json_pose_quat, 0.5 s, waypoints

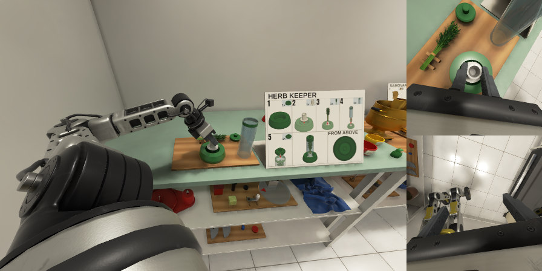R 296 -359 254, 0 0 -100, 0 -100 0, 110. L 394 457 92, 56 -6 -83, -10 -100 0, 27. Base. Head 56 33. Camera 90 74 432, 47 70 -55, 83 -56 0
{"right": {"position": [0.296, -0.359, 0.254], "rotation": [0.001, 1.000, 0.000, 0.000], "gripper": 0.110}, "left": {"position": [0.394, 0.457, 0.092], "rotation": [0.015, 0.954, -0.047, 0.295], "gripper": 0.027}, "base": [0.000, 0.000, 0.000], "head": [0.979, 0.577]}

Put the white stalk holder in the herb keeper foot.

{"left": {"position": [0.394, 0.456, 0.065], "gripper": 0.000}}
